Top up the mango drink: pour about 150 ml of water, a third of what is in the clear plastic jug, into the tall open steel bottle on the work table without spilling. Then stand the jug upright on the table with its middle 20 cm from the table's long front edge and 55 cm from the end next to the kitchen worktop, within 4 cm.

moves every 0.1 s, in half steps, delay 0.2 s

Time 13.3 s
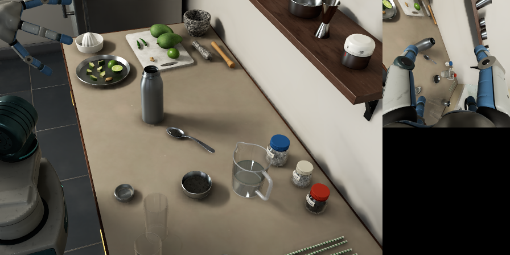C542 R419640480581550531552465422160t500407658i593500658m500593658r407500658e331657447

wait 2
Re489496509
hold
R504502498e485488511
R522508493498498504500e493480510
R541516490497494510500e504468506
R567526484495492514500e520452501
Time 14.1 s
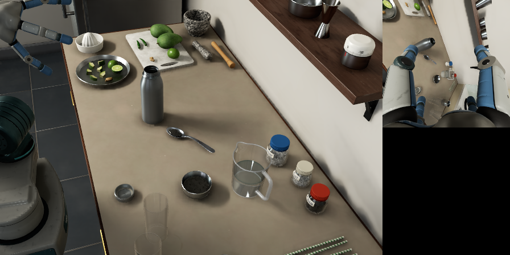C542 R420640480580551531553465423160t500407658i593500658m500593658r407500658e329654449

R587534477493490516500e536442494
R602540474491488518500e555432487
R610546472491488518500
R612548470489488515500
R610548472489488513500
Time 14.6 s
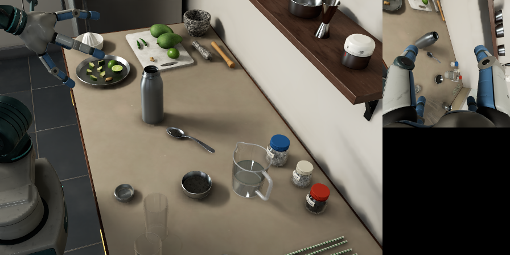C542 R441649475568564535565469431160t500407658i593500658m500593658r407500658e341636448

R610546472489490513500e621456527
R612548472489490511500e626472509
R614550472489488509500e616474472
R610548472489488509500e607468446
R608548472487490509500e607458444
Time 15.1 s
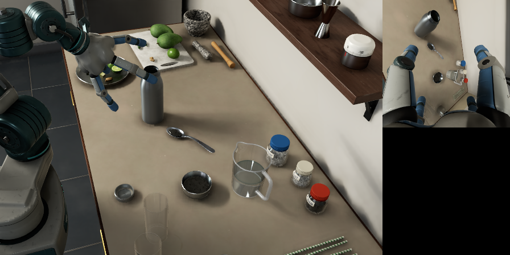C542 R471663468555576534576471441160t500407658i593500658m500593658r407500658e372624448

R610550472488492507500
R608552474488492505500
R608550474486490503500
R610552474486490503500
R610552476486492503500
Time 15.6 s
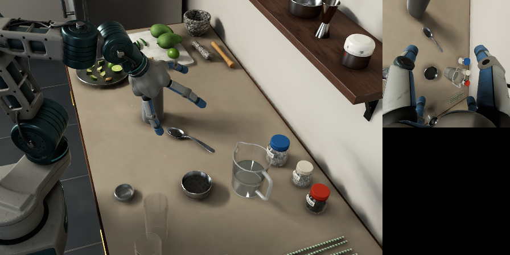C542 R500677461545584530584472453160t500407658i593500658m500593658r407500658e404614437

R608552476486494503500
R607552478486492501500
R603552480486492499500
R597552481486494499500
R583544485488496499500
